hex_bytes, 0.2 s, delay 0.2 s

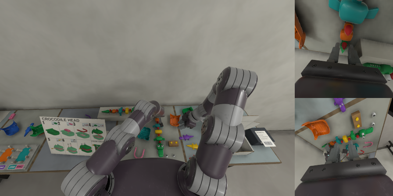R 224 713 368, -38 92 8, -18 1 -98, 29. L 82 853 535, -1 90 44, -100 1 -4, 29. Base. Head -2 49. Camera 892, 0 76 65, 100 0 0

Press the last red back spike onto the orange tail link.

800800800800800800B1282481A6F082F83889EB0F800800800800800
